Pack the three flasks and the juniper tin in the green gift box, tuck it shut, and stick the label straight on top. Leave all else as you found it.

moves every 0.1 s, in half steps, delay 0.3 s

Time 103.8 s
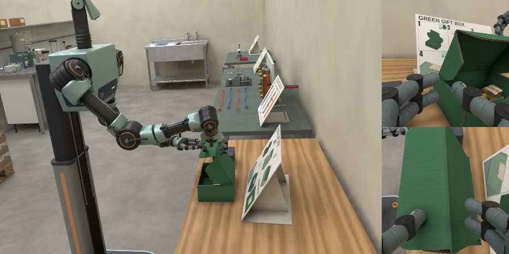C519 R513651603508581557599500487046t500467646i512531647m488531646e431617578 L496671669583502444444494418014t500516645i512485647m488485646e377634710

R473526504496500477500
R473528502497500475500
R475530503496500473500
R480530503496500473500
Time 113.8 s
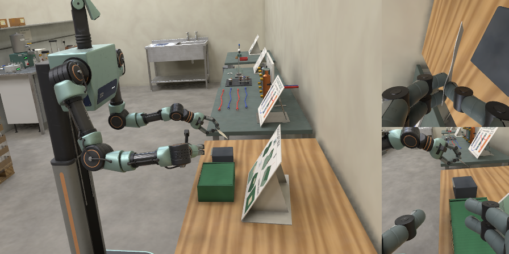C519 R488642588514531594599501485046t500468646i512531647m488531647e403627551 L521659697585551517453586479000t500506644i512496646m488494646e392637700

L495496496500498500500 B483471435
B483472436
B485476444
L501500506m500520488 B488481455
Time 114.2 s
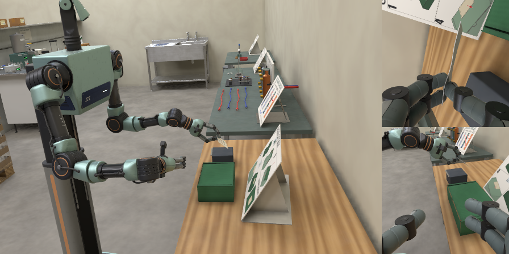C519 R472641563527531591596501471046t500468646i512531647m488531647e382627538 L520658666586550505451586486000t500506644i512496646m488494646e393637687

B493489472
hold
hold
L506502506498502500500
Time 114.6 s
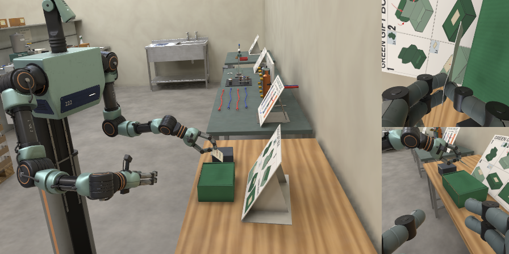C519 R447641535543531585589501454046t500468646i512531647m488531647e356627528 L513658628586550490449586495000t500506644i512496646m488494646e393637672

hold
hold
hold
hold
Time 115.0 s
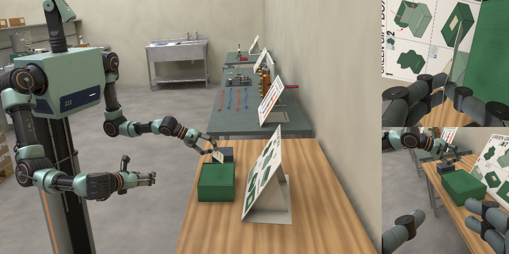C519 R447642535544531584589501454046t500468646i512531647m488531647e354627528 L514659627586550488449586495000t500506644i512496646m488495646e394637672

hold
L500500502
hold
L498502502
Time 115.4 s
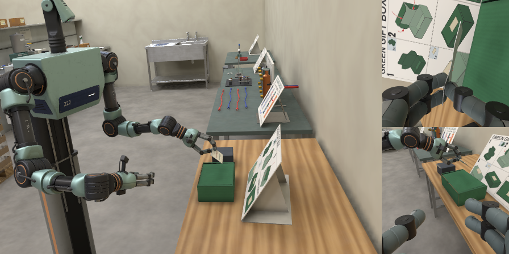C519 R446641535544531584589501454046t500468646i512531647m488531647e354627528 L513658627586550488449586495000t500506644i512496646m488495646e393637672

L500522502
L500546504500498500500
L500566504
L500572504
